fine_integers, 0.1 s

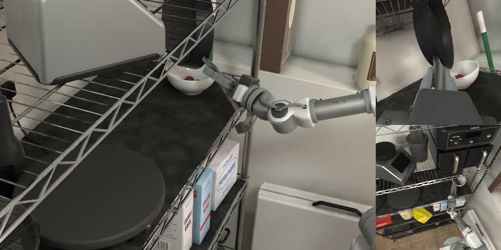R 524 -81 128, 90 -43 6, -35 -82 -45, 21. Camera 93 1087 801, 32 -76 -56, -92 -40 2
52389,-8125,12779,-19154,9404,-22766,2061

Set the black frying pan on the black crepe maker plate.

51990,-6931,13420,-19679,8710,-23282,63
